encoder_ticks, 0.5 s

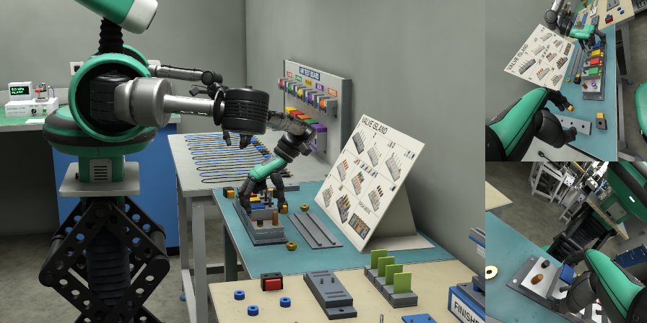R joints 89 25 -106 82 120 -94 -126, 386 -83 75, -1 1 -100, -100 -1 1, 73, tips 15 3 124, 24 90 126, 7 90 125, -10 42 56, -22 41 51. L joints 82 96 -85 129 100 -49 -23, 370 271 169, 0 0 -100, -63 77 0, 42, tips 16 -22 123, 23 -80 125, 6 -79 124, -10 -40 65, -21 -39 59. Torso joints 322. Base. Camera 78 -1557 582, 16 95 -25, 98 -17 -2
3063,2330,846,2981,3416,977,609,73,15,3,124,24,90,126,7,90,125,-10,42,56,-22,41,51,2980,3138,1078,3514,3190,1486,1785,42,16,-22,123,23,-80,125,6,-79,124,-10,-40,65,-21,-39,59,322,0,0,2048

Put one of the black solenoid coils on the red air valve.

3125,2470,874,3076,3495,1023,786,83,15,-3,124,24,95,126,7,95,125,-10,40,65,-22,40,56,2892,3023,1000,3418,3309,1483,1353,57,15,-11,124,23,-83,125,6,-83,125,-10,-40,66,-21,-39,60,322,0,0,2048
